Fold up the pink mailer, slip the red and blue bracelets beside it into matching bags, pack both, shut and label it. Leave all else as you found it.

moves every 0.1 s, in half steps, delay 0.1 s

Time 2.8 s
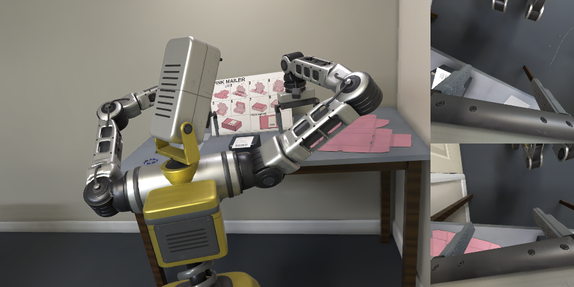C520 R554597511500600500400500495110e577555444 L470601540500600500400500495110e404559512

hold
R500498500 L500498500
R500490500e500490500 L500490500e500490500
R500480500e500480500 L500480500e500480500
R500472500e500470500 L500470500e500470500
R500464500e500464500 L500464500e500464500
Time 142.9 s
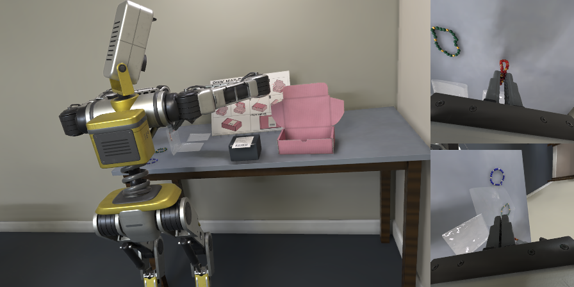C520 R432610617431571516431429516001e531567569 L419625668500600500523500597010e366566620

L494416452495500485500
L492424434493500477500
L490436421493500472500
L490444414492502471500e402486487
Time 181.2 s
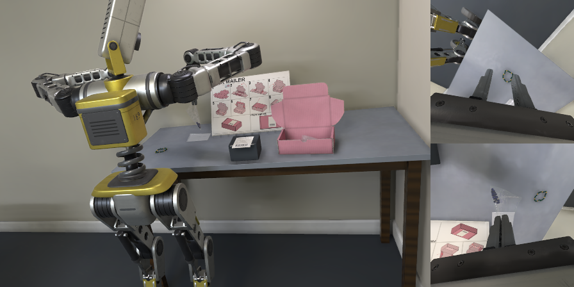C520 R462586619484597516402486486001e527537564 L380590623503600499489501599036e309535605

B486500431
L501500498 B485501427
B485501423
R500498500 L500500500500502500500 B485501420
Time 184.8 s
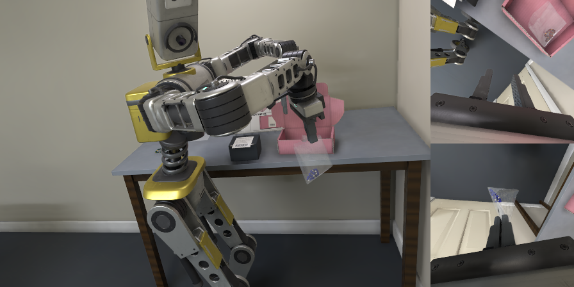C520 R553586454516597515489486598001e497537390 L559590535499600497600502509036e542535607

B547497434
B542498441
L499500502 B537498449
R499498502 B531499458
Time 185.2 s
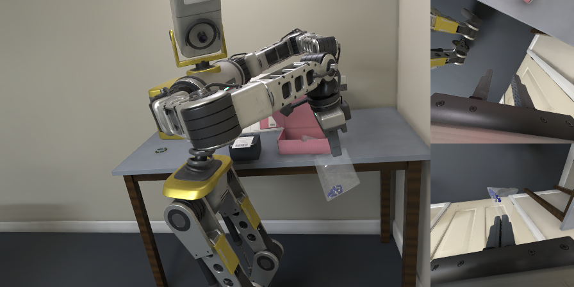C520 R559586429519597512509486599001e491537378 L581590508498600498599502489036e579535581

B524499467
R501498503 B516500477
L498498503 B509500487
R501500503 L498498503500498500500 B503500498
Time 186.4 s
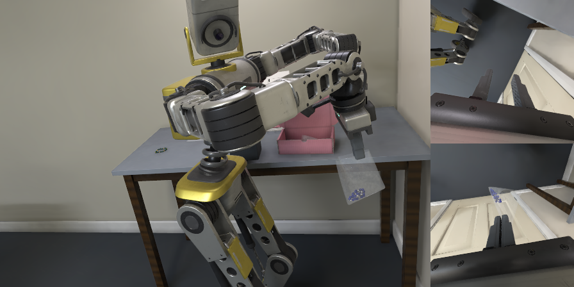C520 R570586425519597512507486599001e503537373 L590590504498600498600502490036e587535577

B500500561
R499500502 B500500566
L499500502 B500500571
B500500575
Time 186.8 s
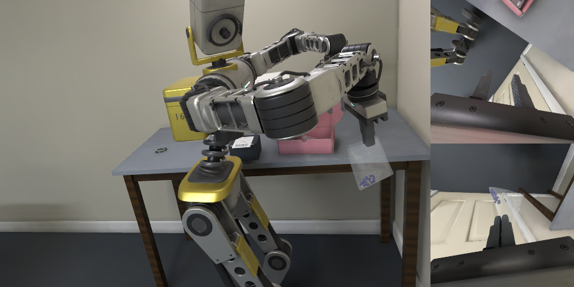C520 R582586440516597515489486598001e525537378 L588590522499600497600502508036e572535594

B500500578
B500500581
R500500500 B500500584
B500500585
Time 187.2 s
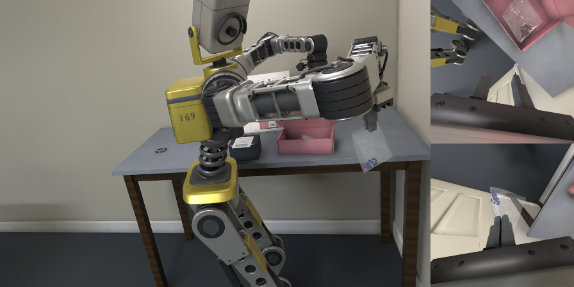C520 R592586463512597519467486593001e552537389 L579590544499600497595502531036e547535610

B500500586
B500500586
B500500585
B500500584
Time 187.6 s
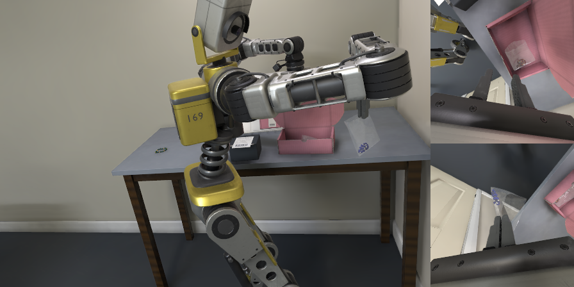C520 R597586491507598521445486582001e577537409 L564590566500600497584502554036e517535622

R500500500 B500500582
B500500579
B500500576
B500500573
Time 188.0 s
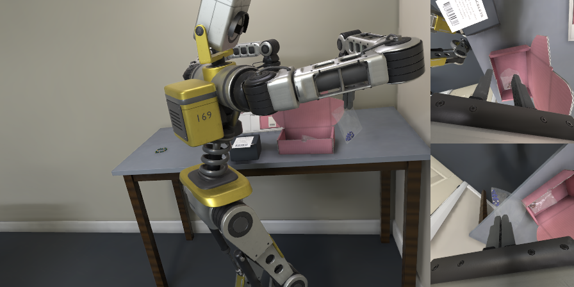C520 R596586517502598522426486566001e595537433 L546590582501600497569502573036e486535625

B500500568
B500500563
B500500557
B500500551
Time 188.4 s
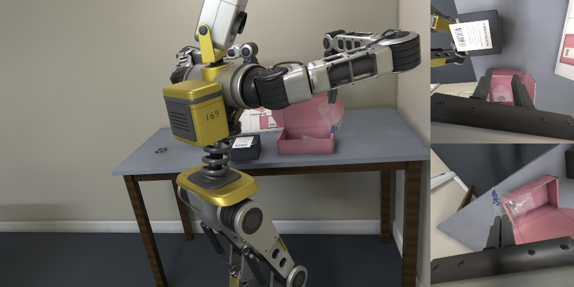C520 R589586539497598522414486550001e606537456 L527590592501600497553502585036e460535622

R501500498 B500500545
L501500498 B500500538
B500500531
B500500524
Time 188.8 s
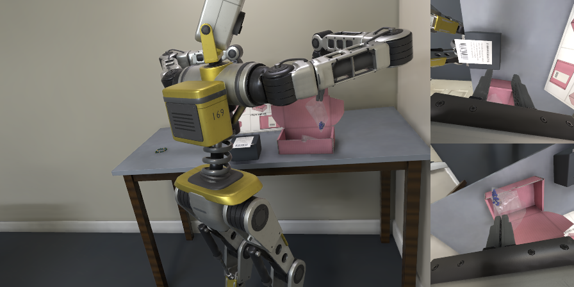C520 R583586551494598521409486539001e611537473 L515590596502600497542502591036e443535617

B500500517
R501500498 L502500501 B500500509
hold
hold
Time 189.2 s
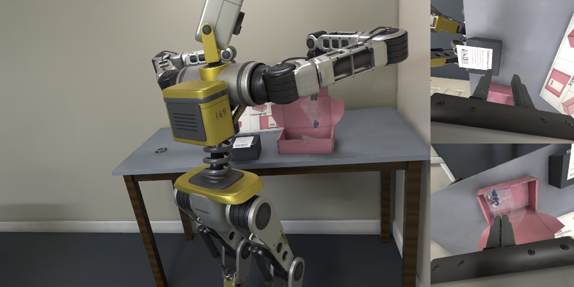C520 R580586557493597521406486533001e612537479 L508590598502600498535502594036e437535614

hold
hold
hold
hold
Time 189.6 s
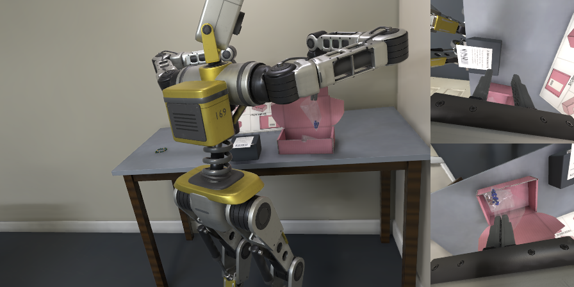C520 R580586557493597521407486533001e612537479 L509590598502600498535502593036e437535614

hold
R506516525
R512532552499500497500
R515542563498500496500
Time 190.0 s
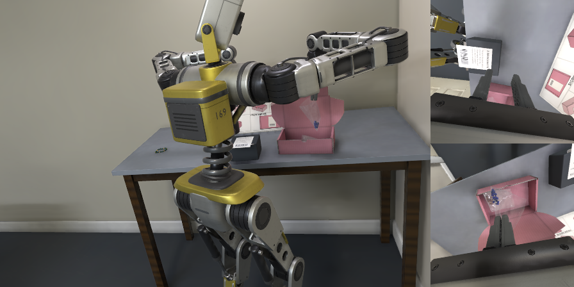C520 R580587558493597521407486533001e612538480 L508590598502600498535502593036e437535614

R514544561499498494500
R513552548499498494500
R508560536498500492500
R505566519498502492500
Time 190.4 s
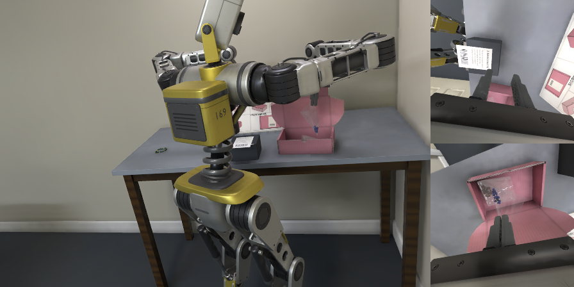C520 R583597571496598519406490532001e610542492 L508590598502600498535502594036e437535614

R498568508498502492500e493520524
R484562507497502489500
R469552512495502485500
R455540517494504482500
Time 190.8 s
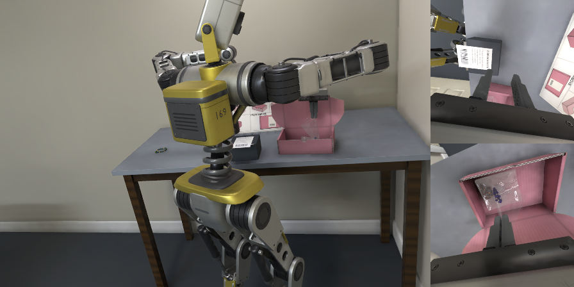C520 R582611574503598517406497534001e608546498 L509590598502600498535502593036e437535614

R448530520493504481500
R446530519493502481500
R449534518494502482500
R456540515495504485500
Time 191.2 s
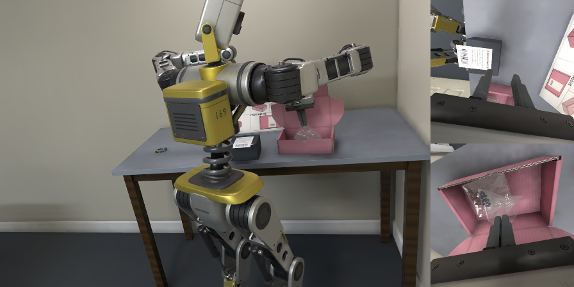C520 R572618578516598512407511535001e601549511 L508590598502600498535502594036e437535614

R461544514496502488500e457518551
R464548513497502489500e458518545
R468544513496502491500
R480528506
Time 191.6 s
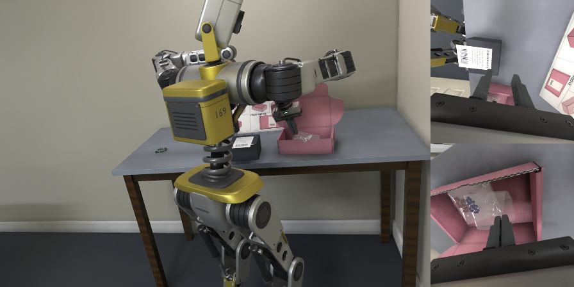C520 R563628581526596509410521537001e592552522 L509590598502600498535502593036e437535614

R493508503499500497519
R500500500
hold
hold
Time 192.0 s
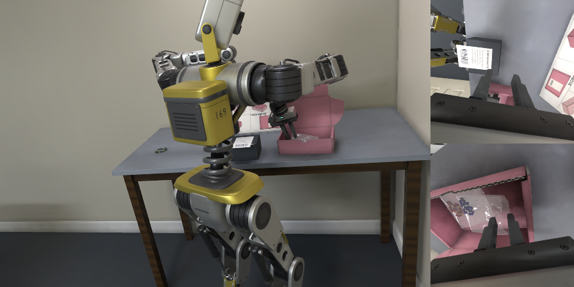C520 R561631582529595507410524537020e588555525 L509590598502600498535502593036e437535614

R497494501
R486472501
R478446498501500503500
R496424483504498512500
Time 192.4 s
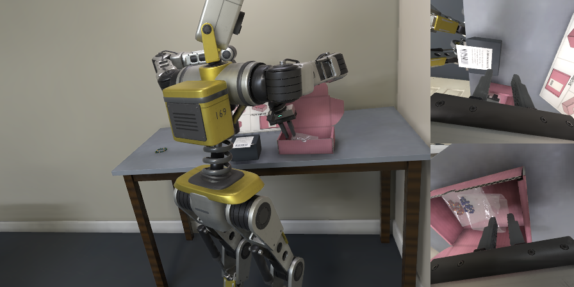C520 R559629582529595508410524537020e588554526 L509590598502600498535502594036e437535614

R524416468506494520500 L504500500
R544416463507488523500 L522500502
R550422468504478521516e558460418 L540500508
R561432477498456515500 L551500513
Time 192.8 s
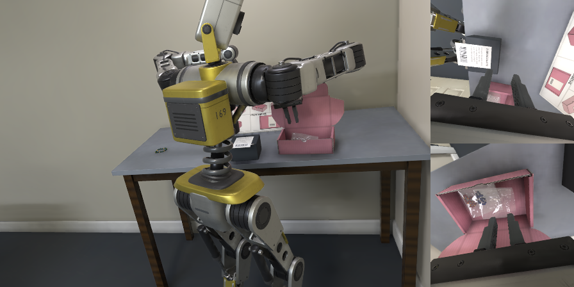C520 R564610576515598513406510532021e598546515 L511590598502600498535502593036e439535614

R576444483494436510500 L551500513
R583454488492424505500 L552500511
R583462490490418501500 L552500511498498499500
R584464493491416499500 L551500513
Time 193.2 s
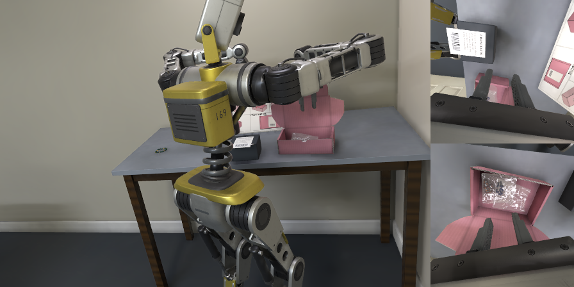C520 R580598572502599513401504485036e607541500 L522590601501600497535502594036e449535616

R584464493491416499500 L549502512
R585466491491416499500e502486492 L550502510e544492497
R584466493492416498500 L552500511
R584470500492420498500 L551500513
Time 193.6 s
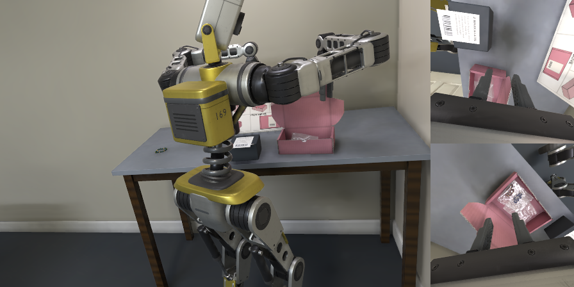C520 R598591571496600505427501431036e608540496 L533590603502600496535503594036e459534616

R580478514491426499500 L549502512
R562498545494450499500 L549502512499498497500
R541520570498474499500 L548500511
R520522555 L531500507
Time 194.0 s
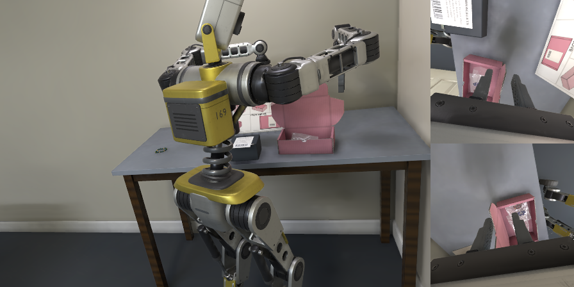C520 R613588577495600499463497407036e605539504 L544590606502600496534503594036e469534614

R507510523
hold
hold
hold
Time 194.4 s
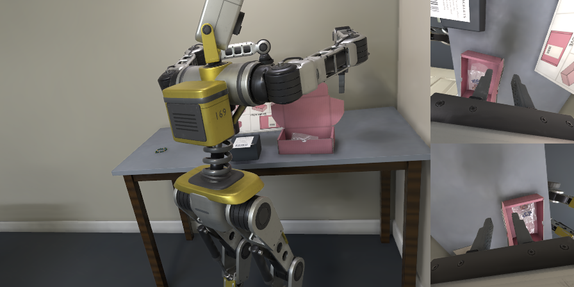C520 R614590581495600499466497406036e600540512 L546590606503600496534503594036e473535614

hold
hold
L499498502
hold
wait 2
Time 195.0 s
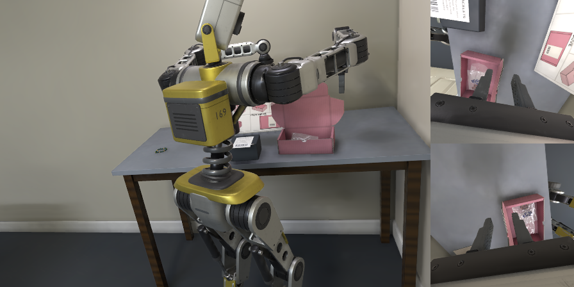C520 R614590582496600499466498406036e600540512 L546590606503600496534503594036e473535614

R497526498503500499500 L507524497503502499500
R495550497504502498500e513516480 L510548495506502499500
R495556497 L510558495503502499500
R496544500 L506546499
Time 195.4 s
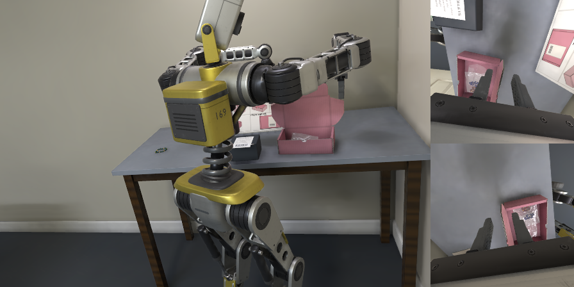C520 R614597581497600501465499406036e601542510 L548596606503600499535500594036e474537614

R496526500 L500528500
R500510500
hold
R499500502500500500464 L500498500500500500464
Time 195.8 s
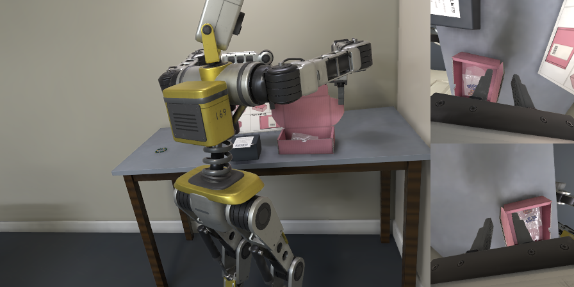C520 R613601581497600501465499406036e602545510 L548601606503600498535500594036e475540614

hold
hold
hold
hold
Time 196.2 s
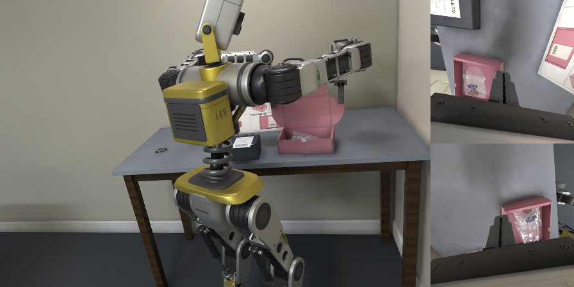C520 R613601581497600501465499406002e602545510 L548601606503600498535500594002e475540614

hold
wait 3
R495500492502522501500 L498500492500476500500e498488499
R492500483500548500500 L497500482500450500500
R485500479500572500500 L498500473500428500500
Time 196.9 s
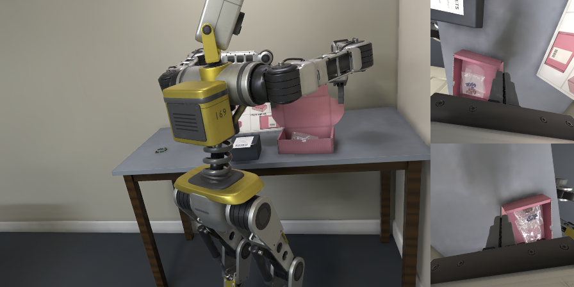C520 R613601580497600501455500411002e602545509 L548601605503600499524500597002e475539614

R479500477500588500500 L501500468500414500500
R471500478500596500500e514492469 L507500466500404500500e516488493
R467500482500600500500e510488476 L512500465500400500500e525486490
R465500488500600500500e506490487 L520500468500400500500e531490488
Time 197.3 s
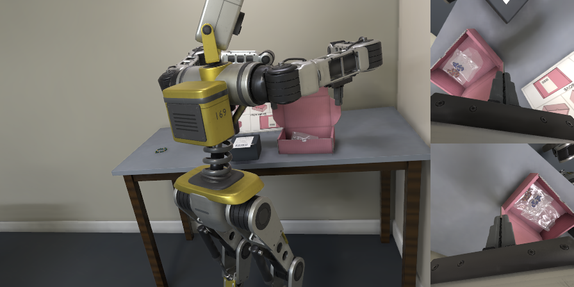C520 R608601575499600503411500455002e606544502 L548601598503600502462500592002e476537613

R465500495499598502500e503494495 L522500471500402500500e536488484
R468500502499592502500 L525500478498410499500
R472500504503578499500 L525502482501422498500
R478506494514550497500 L514506481511448493500
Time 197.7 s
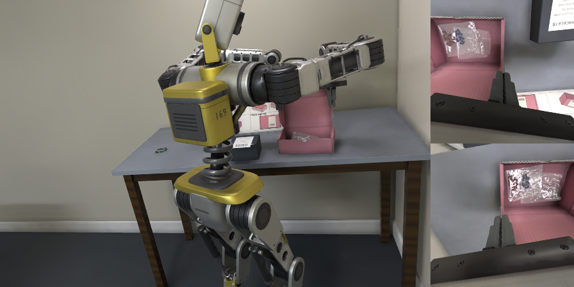C520 R601601574501600503402500522002e606543501 L553601593502600503412500548002e483534610

R485512482528524493500 L500512474525476490500
R488522467539510486500 L490522466538492484500
R486530461548504483500 L485530463547498482500
R486536461552500480500 L484536462552500480500e553480464
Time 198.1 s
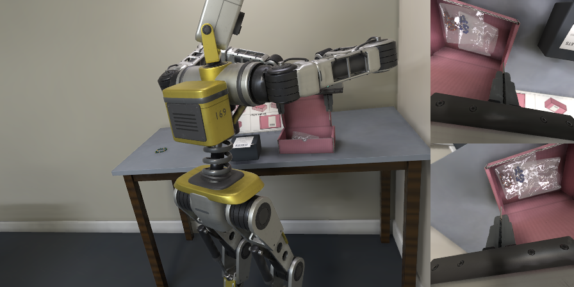C520 R598605570510596525408500538002e610544490 L553604587510596525405501532002e487532608

R489540465552500480500 L484540464551498482500
R490542470551500482500 L487542471549498481500
R491542476548500483500 L489542477547498482500
R493538481542500486500e490550444 L493540481541498483500
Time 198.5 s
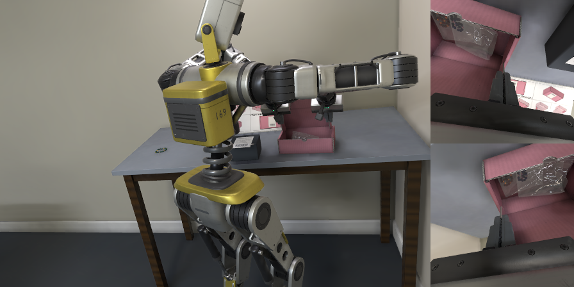C520 R595613563522577559407498538002e613553469 L550613580522578559406502533002e500531599

R495534485536500487500e489544458 L495534485537498485500e559552450
R496526491527500491500 L496528491528498489500e539556463
R499520494519500493500 L499520494520500491500e523544479
R499510497509500496500 L498510499510500495500e511524490
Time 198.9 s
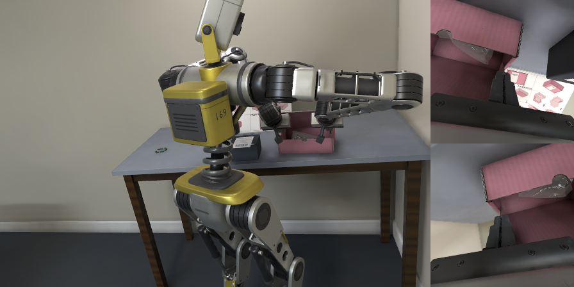C520 R594620560529558576407497537002e611563459 L549619577528559576406503533002e513541588

L500504500
hold
hold
hold
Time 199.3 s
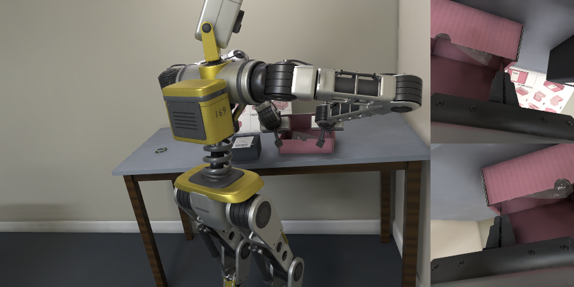C520 R594620560529556578407497537002e610564458 L549620577529556577406503533002e514544587

hold
R500500500500500500514
hold
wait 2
R498496496
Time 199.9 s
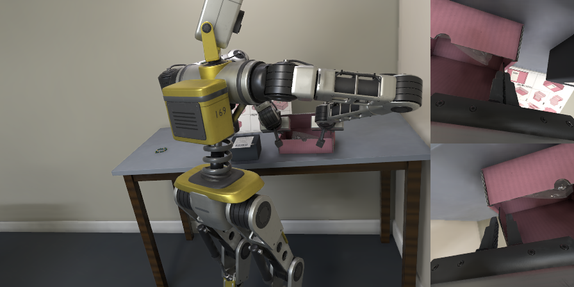C520 R594620560529556578407497537016e610564458 L549620577529556577406503533002e514544587

R494490487
R496484479
R501484475
R524480473497496498500
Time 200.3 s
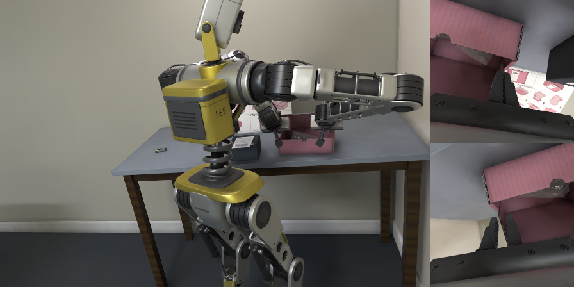C520 R593618558529556578407497537016e610563455 L549620577529556577406503533002e514544587

R557472469493490496500
R561462474485478491500
R533456488474462481500
R506450499468450476500
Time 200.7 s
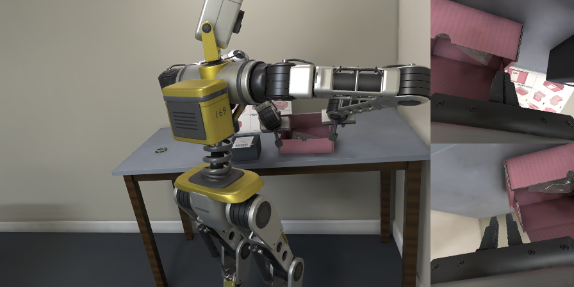C520 R602613551525559576404503529016e608555445 L549620577529556577406503533002e514544587

R494450501466446475500
R493450500464446475500
R488450504462442474540e510446537
R478450512458434469540
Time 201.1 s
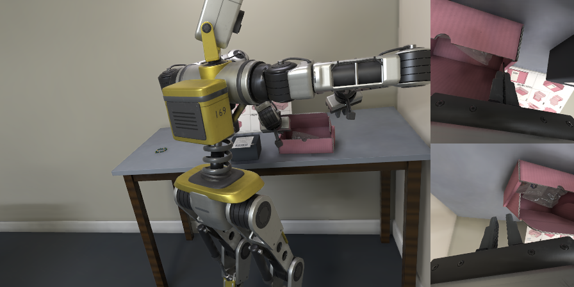C520 R602603551512571569402521495016e609545445 L549620577529556577406503533002e514544587

R465454526456432468540
R446474546460438473540
R431490563465448476540e500446637
R425500571470454477540e486452644
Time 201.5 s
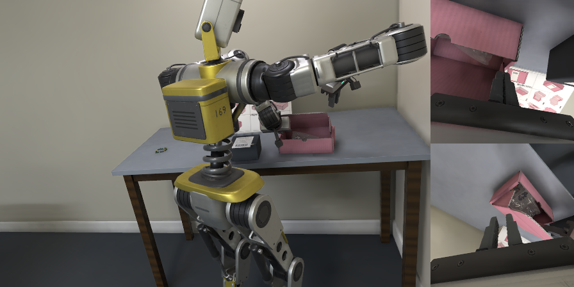C520 R595593557502589545426531441024e612533463 L549620577529556577406503533002e514543587

R425502571471456478534e472464645
R426506570472456480500e459476639
R433514555476462483500 L500500500500500500514
R454528521486478489500
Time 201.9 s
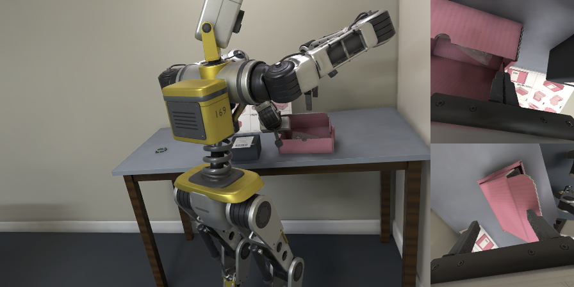C520 R580593572505597525455524414088e606525494 L549620577529556577406503533002e514544587

R477534491495492497500 L499498497
R493524484500498500500 L497492489
L493486481
L485484482
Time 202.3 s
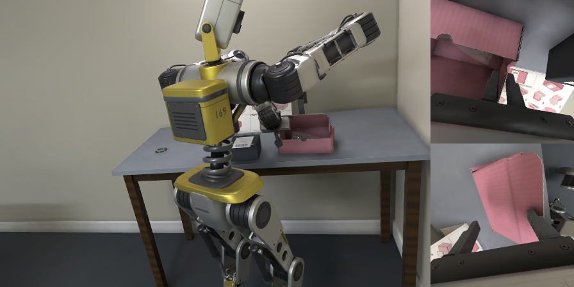C520 R573599573507598519466520408088e603526502 L549619576529556577406503533016e514544587

L476484490502504501540
L456482510499516506540
R498504499 L448482531494534513540e452440551
R497510493504500498500 L472492537490558524540e426430567
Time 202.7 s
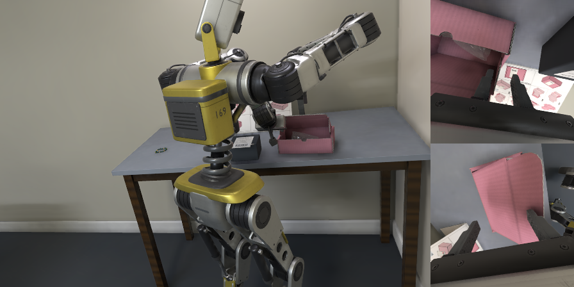C520 R573599573507598519466521408088e603526502 L543616574532557576407501538049e512541589

R495516490508500498500 L501504529487576532540e395454583
R497520486508500498500 L514510523486582534513e365480593
R496518488508500498500 L515510521486584534500e351494582
R496520488508500495500 L515512521486586534500e369484553
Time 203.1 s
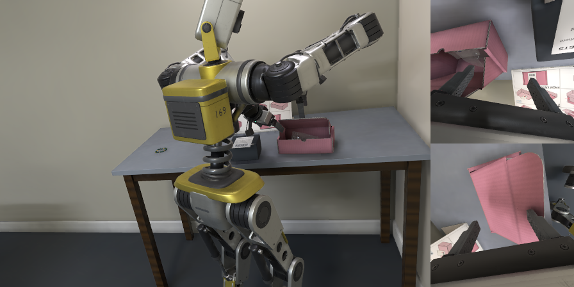C520 R572601571508597523466524409088e604526500 L540615580548569554432491573100e491531605

R496518491507500497500 L513508517487580529500e417454517
R498514492506500499500 L509504512489560521500
R499510494 L506502506493542515500
R500510496503500499500 L504504505494534513500
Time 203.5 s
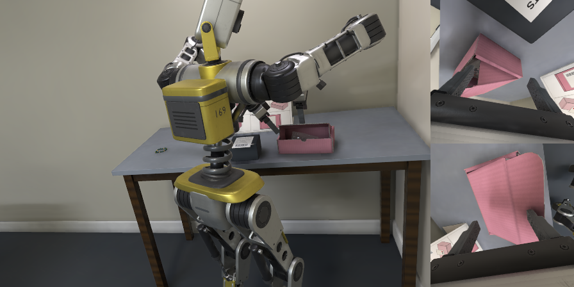C520 R571605569510595528466530411088e605527498 L543617585551585513489491599100e472523611

R499510497504500498500 L502504508494532513500
R498508496 L504504509494532513500e522466476
R499508494504500498500 L507508507496530514500e512494491
R498512496504500498500 L510514504495530511500e511514502
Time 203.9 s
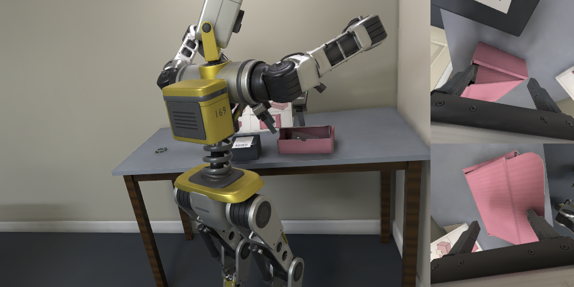C520 R571606568511595530467532411088e605528498 L544618586544590498514495599100e476514606

R498512496506500499500 L512518503495530511500e502534515
R499514494506500499500 L514526499496524510500e500550523
R499518494507500497500 L516538493497512505500e510554518
R497522493507500497500 L514546492e516550512
